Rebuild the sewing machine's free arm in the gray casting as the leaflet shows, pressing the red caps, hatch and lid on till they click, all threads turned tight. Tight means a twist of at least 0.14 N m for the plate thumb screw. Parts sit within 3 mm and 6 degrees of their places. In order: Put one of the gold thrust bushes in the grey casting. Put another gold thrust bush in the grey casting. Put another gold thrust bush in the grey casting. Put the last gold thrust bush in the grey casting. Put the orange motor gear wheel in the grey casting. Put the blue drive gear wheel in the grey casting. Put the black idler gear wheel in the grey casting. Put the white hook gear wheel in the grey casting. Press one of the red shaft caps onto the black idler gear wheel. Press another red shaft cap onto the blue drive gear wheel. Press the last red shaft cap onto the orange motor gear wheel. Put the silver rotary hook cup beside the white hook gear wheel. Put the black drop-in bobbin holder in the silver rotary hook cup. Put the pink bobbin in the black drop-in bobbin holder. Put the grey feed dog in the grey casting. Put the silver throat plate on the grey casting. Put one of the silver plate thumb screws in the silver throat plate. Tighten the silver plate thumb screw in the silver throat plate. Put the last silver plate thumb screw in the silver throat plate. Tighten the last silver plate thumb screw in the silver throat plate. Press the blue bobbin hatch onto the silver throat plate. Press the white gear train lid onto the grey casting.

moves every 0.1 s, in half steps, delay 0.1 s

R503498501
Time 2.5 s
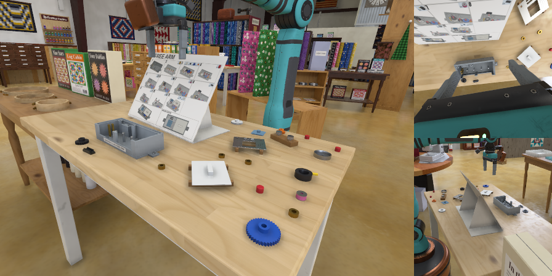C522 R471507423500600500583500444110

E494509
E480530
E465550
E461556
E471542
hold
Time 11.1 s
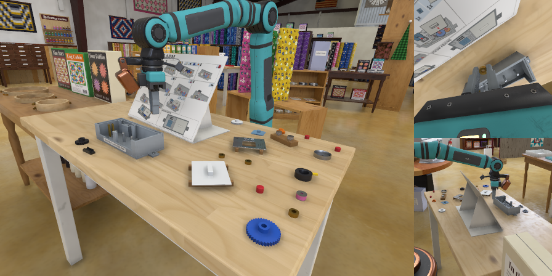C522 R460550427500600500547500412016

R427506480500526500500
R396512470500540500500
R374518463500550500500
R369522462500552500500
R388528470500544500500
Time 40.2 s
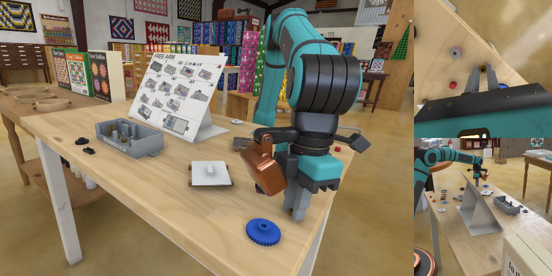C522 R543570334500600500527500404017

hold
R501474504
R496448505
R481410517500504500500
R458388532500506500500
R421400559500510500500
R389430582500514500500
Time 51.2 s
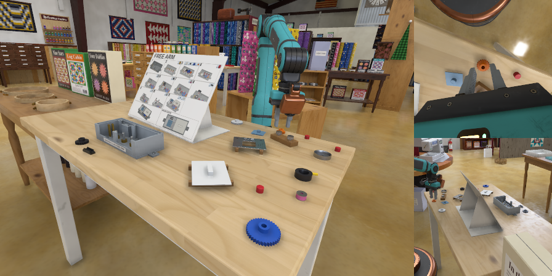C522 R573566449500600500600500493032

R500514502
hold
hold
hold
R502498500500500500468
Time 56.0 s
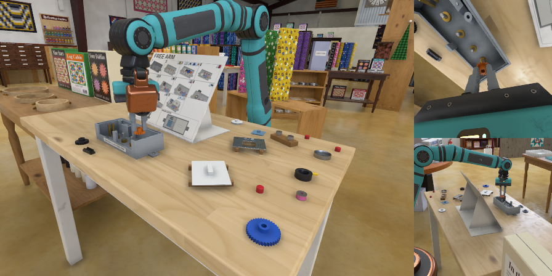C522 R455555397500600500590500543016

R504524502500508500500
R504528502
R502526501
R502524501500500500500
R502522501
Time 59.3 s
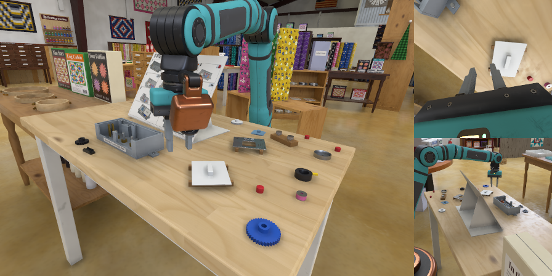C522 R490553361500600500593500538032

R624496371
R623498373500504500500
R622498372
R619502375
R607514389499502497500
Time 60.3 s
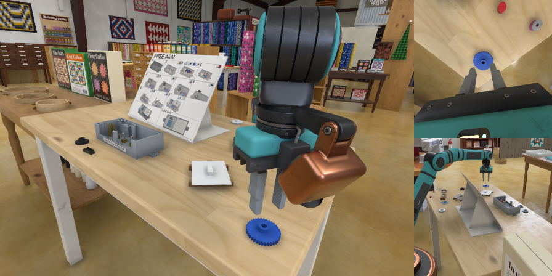C522 R527560321500600500593499536032

R502506501
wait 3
R499496502
hold
R499504504
R495516507
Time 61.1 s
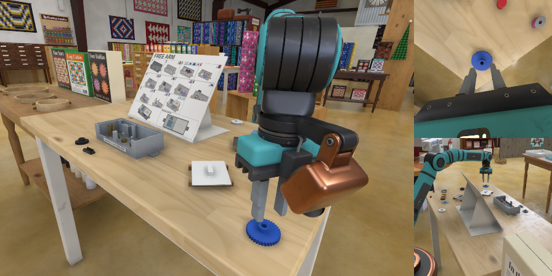C522 R527561321501600500593499536032

R494528511
R495538509
R498536506
R499530504
R499520504
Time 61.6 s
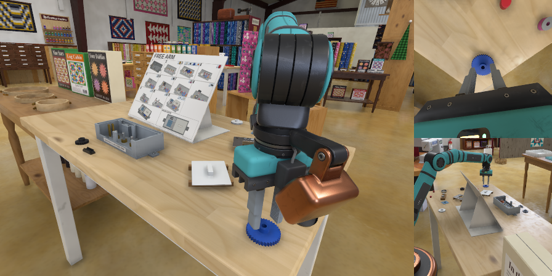C522 R527566322501600500593499536032

hold
R499502502
hold
R499498502500500500468
hold
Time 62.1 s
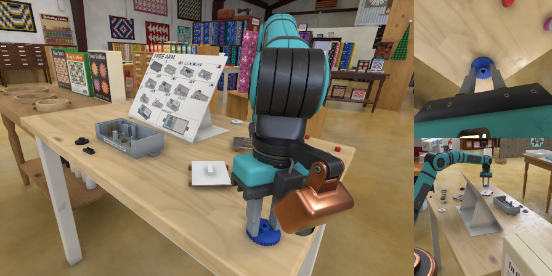C522 R526569322501600500593499536032

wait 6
R499496504
hold
hold
R499476504
R498452506
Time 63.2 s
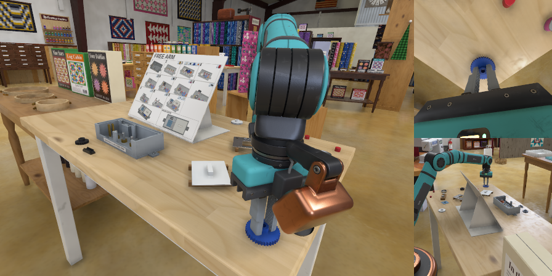C522 R526569322501600500593499536016

R487414517
R471390532
R442400562
R414426591
R393458613
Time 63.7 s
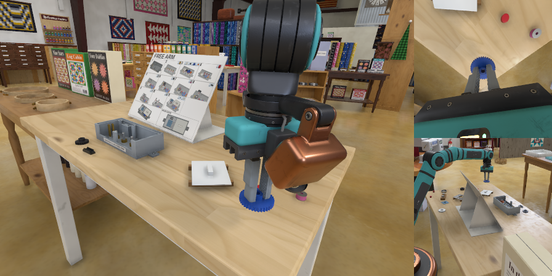C522 R520553329501600500593499536016

R382480624
R378492629
R378496629
R376496630
R376496630
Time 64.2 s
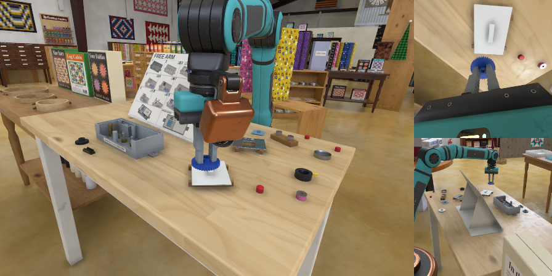C522 R500551349501600500593499536016

R375496632
R375498632
R377498633
R377498631
R377498631
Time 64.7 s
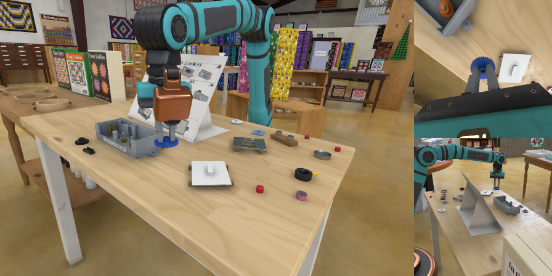C522 R474551376501600500593499536016

R378498629
R379502627
R386506619
R407514599
R432520573
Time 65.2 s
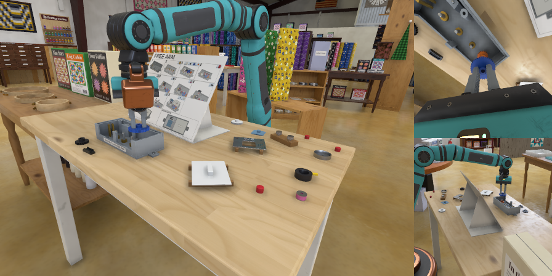C522 R454552397501600500593499536016

R460518543
R481512523
hold
R500500504499500502500
hold
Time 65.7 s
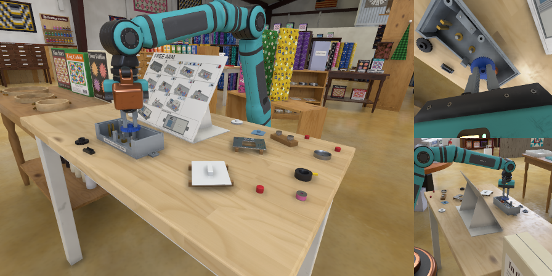C522 R447555404501600500593499536016

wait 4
R503496499
R503496497
hold
hold
hold
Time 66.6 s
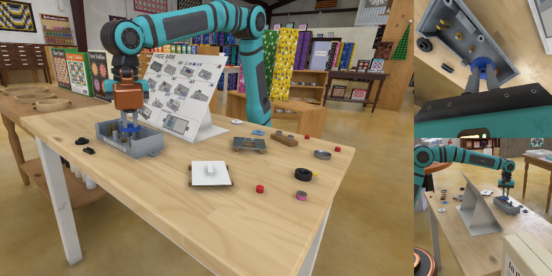C522 R447555404500600500593500536016

hold
R504506501500496500500
R504516500500494500500
R504524500500492500500
R504528500
R502526501
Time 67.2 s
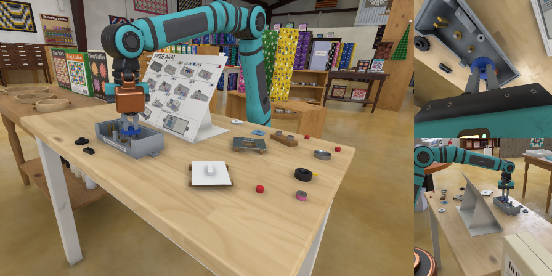C522 R447557404500600500592500538016

R502524501
R502522501
R502522501
R502522501
R502522501
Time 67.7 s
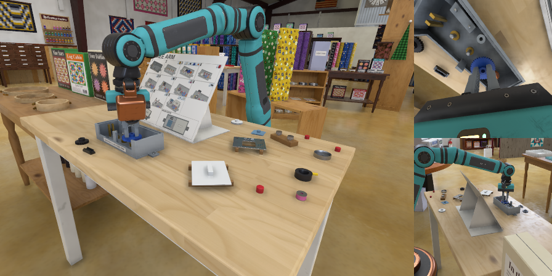C522 R447562404500600500592500539016

R502520501
R502516501
hold
hold
hold
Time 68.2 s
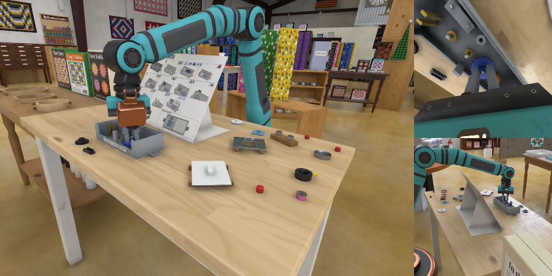C522 R447566404500600500592500539016

R502500501500500500510
R502500501500500500508
hold
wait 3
R502482501
R499462502
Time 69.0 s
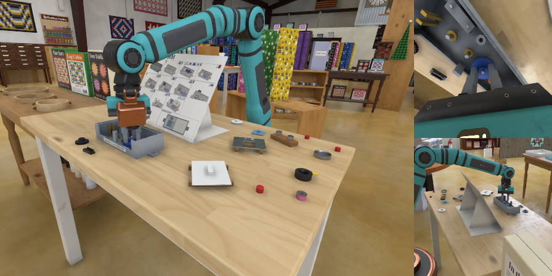C522 R447566404500600500592500539024

R483432504500502500500
R458414506
R417426511
R381452515500502500500
R355476520500504500500
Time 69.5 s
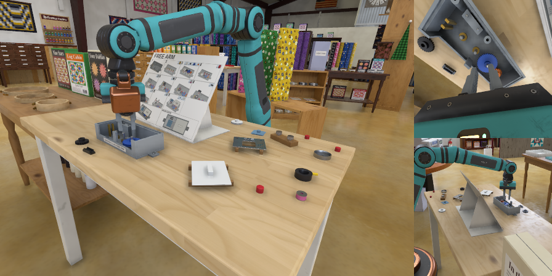C522 R442556404500600500592500538024

R345494520500504500508
R347510520
R361528520499504502500
R397542515
R436548509
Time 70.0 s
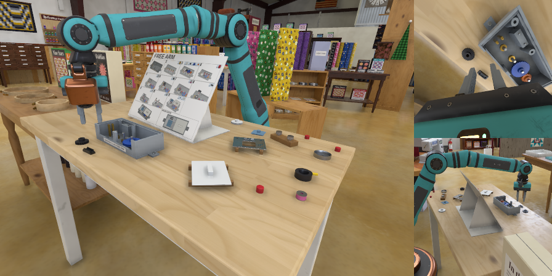C522 R415554407501600500593499537032

R470536506
hold
R497508501502500501500
hold
hold
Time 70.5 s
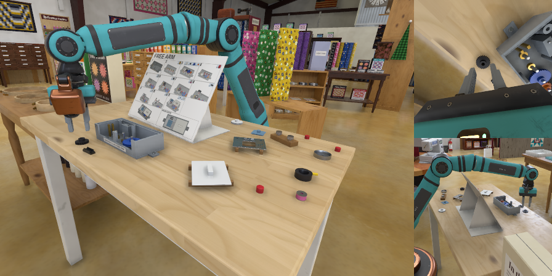C522 R407561409500600499593500536032

hold
R504508501
R506520502
R506534502
R504538501
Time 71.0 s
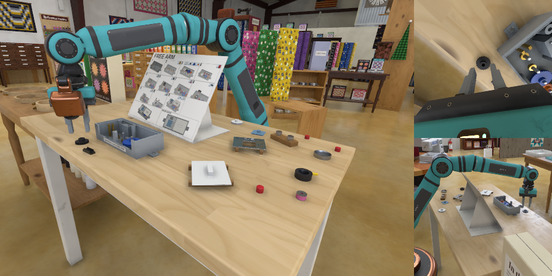C522 R407562409500600500593500536032

R502534501
R502524501
R502514501
hold
hold
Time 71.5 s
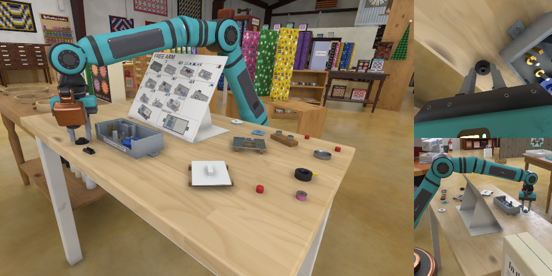C522 R407569409500600500593500536032

hold
R503498499500500500468
hold
hold
hold
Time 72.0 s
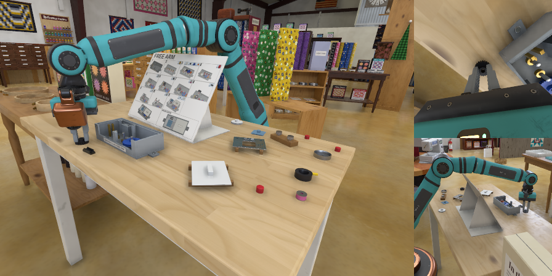C522 R407569409500600500593500536017

R504498501
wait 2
R502478501
R504454501
R516416502
R537390503
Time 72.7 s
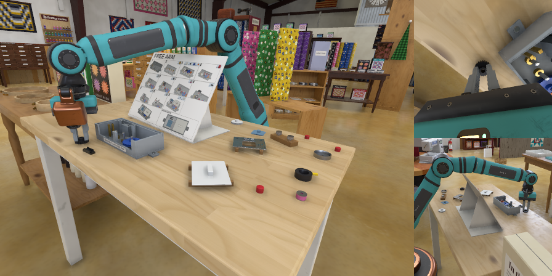C522 R407566409501600500593499536016

R578398504
R617424506
R645458508
R653484509
R629506508
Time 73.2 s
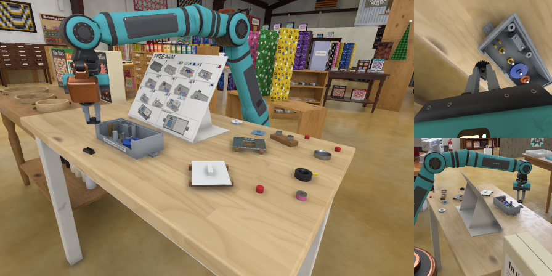C522 R421552409500600500593500536016

R598518507
R559518503
hold
hold
hold
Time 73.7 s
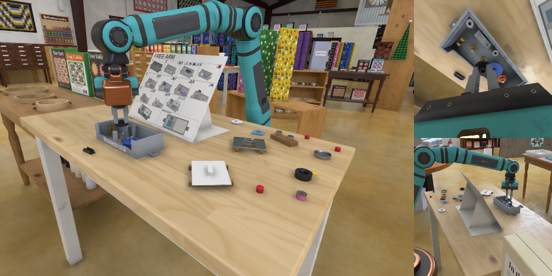C522 R439554410500600500593500535016

hold
hold
R501508503500506500500
R500518504500512500500
R500528504500514500500
R501530503
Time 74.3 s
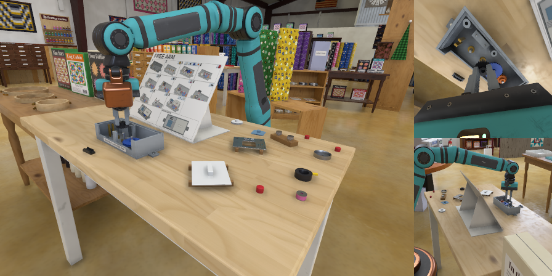C522 R439556411501600500595499532016

R501528503
R502524501
R502522501
R502522501
R504522501
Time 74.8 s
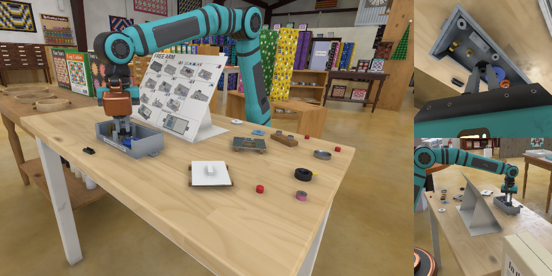C522 R439561411501600500596499529016

R502522501
R502518501
R502516501
hold
hold
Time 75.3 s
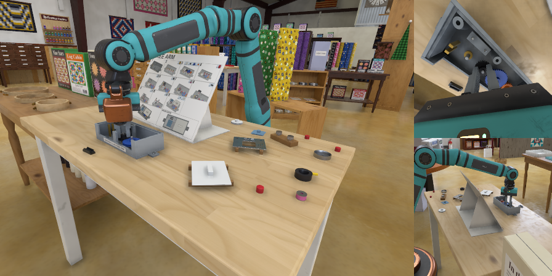C522 R439566411501600500596499529016

hold
R502500501500500500510
R502500501500500500508
hold
hold
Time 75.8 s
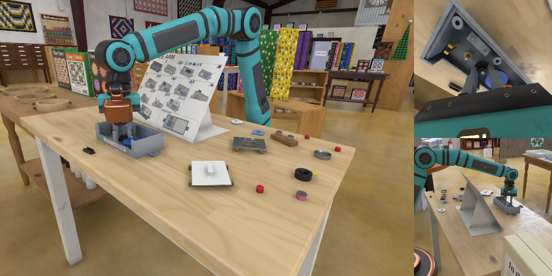C522 R439566411501600500596499529025

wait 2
R502478501
R508456500
R532428497
R567414493
R609420487
R643436483
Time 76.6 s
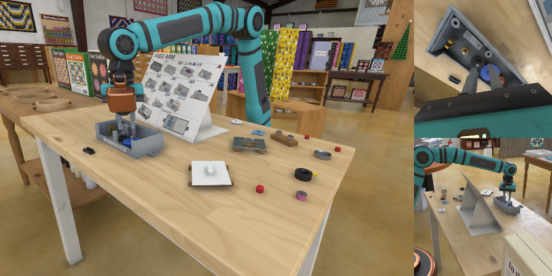C522 R444557410501600500596500529024

R665452481
R675464481500500500507
R678470479
R678474479
R679476482
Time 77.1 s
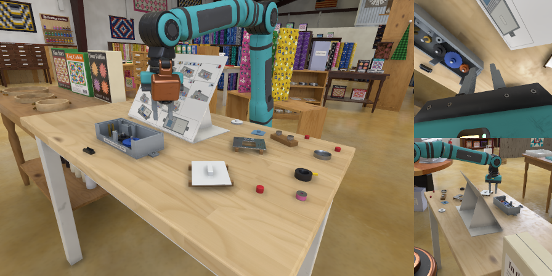C522 R474549407500600500596500529031

R680480486
R682484493
R681488503
R679496517
R673504536
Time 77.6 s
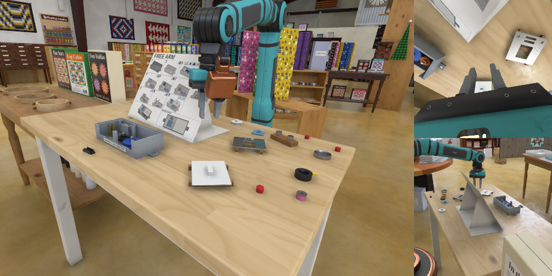C522 R510545405499600500596501530031

R653520568
R628532602499502498500
R593542633
R566544654
R539542667501502498500
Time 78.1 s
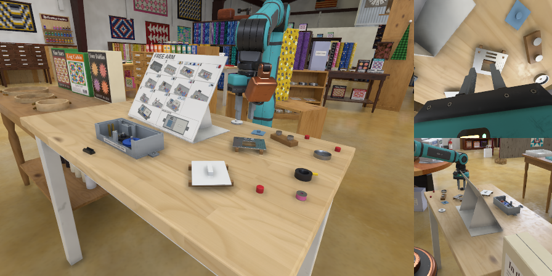C522 R532550420500600500596500529031

R523538674
R509532678
R502528678500502500500
R496526676
R495524667
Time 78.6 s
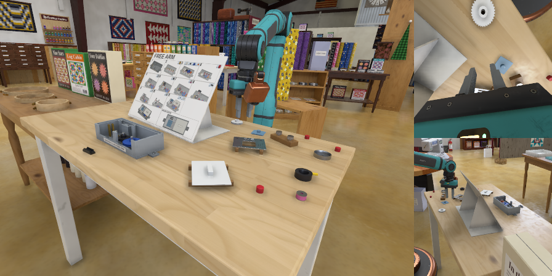C522 R536557452501600499596500528031

R494520642
R495516611
R497508570
hold
hold
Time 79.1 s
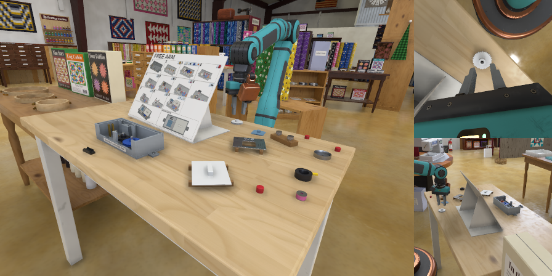C522 R535561474501600499596500528031

hold
R499500502
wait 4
R499500502
hold
hold
hold
R500510500
R500522500
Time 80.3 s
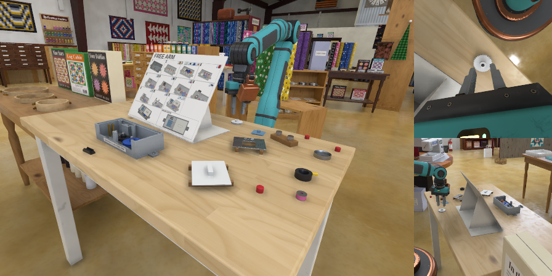C522 R535561476500600500596500528031

R500536500
R500540500
R500536500
R500526500
hold
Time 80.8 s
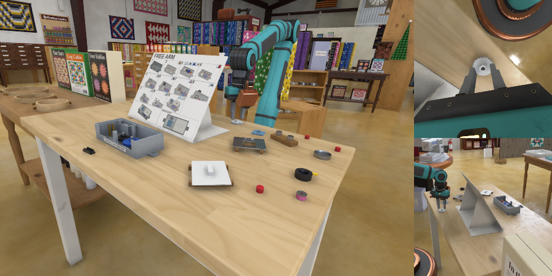C522 R534567475500600500596500528031

hold
hold
R502500501500502500468
hold
hold
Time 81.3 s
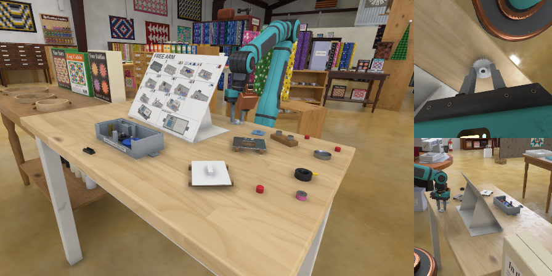C522 R535569475500600500596500528024

R499498502500500500500
hold
hold
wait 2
R502476501
R502452492
